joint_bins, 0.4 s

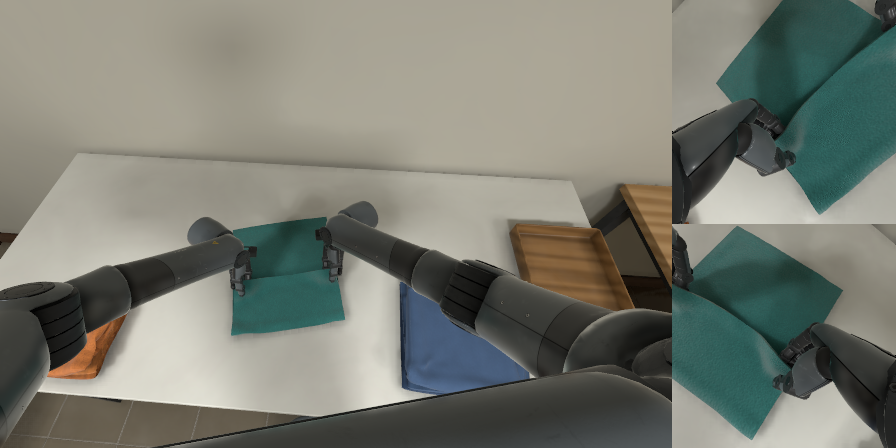R joints 33 10 -50 46 50 -55 29, 506 -57 848, -59 21 -78, 81 14 -57, 12, tips 16 32 124, 25 61 125, 6 61 125, -14 61 121. L joints 44 30 -83 59 66 -48 36, 503 180 847, -57 5 -82, -81 13 57, 12, tips 17 -32 124, 25 -61 125, 6 -61 125, -14 -60 121. Torso joints 928. Base. Head -9 56. Camera 120 -11 1670, 55 -9 -83, -16 -99 0

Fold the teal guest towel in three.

128 129 128 129 128 127 128 51 128 127 128 128 131 128 128 131 128 128 131 128 129 129 128 129 128 127 128 57 127 130 128 128 124 128 128 124 128 128 123 128 128 128 128 128 128 128
